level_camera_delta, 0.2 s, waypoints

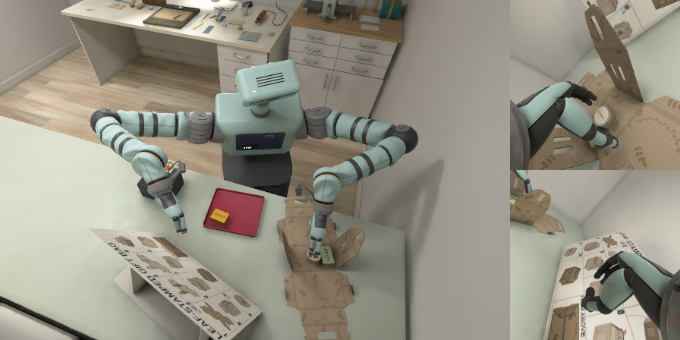R -191 704 387, 12 97 -21, 47 -25 -85, 11, tips 14 23 91, 14 56 91, 6 37 62. L 197 809 399, -1 100 -4, 12 4 99, 72, tips 12 3 105, 18 -81 105, 3 -81 106. Base. Camera 872, 2 76 65, 100 -2 0

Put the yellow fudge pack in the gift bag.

R500500500500500500501t500500500i500500500m500500500 L479491535500531500501t500500500i500499500m500499500 B500500500
